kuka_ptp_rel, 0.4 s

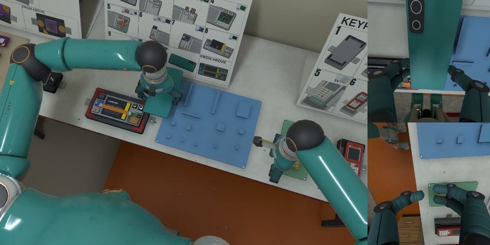R joints 138 109 -106 128 106 -85 45, 378 -347 941, 1 1 -100, 100 -1 1, 15, tips 0 -17 130, 12 15 131, -12 15 131. L joints 111 41 -66 97 -87 97 -10, 479 12 913, -1 -1 -100, 0 -100 1, 73, tips 0 46 145, 12 -44 146, -12 -44 146. Torso joints 393. Base. Camera 134 -175 1794, 31 10 -94, 29 -96 -1

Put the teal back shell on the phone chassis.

R: GRIP(15.4)
L: PTP_REL {A1 -3.43, A2 9.33, A3 3.14, A4 10.45, A5 1.51, A6 1.08, A7 -32.92}
L: GRIP(57.6)
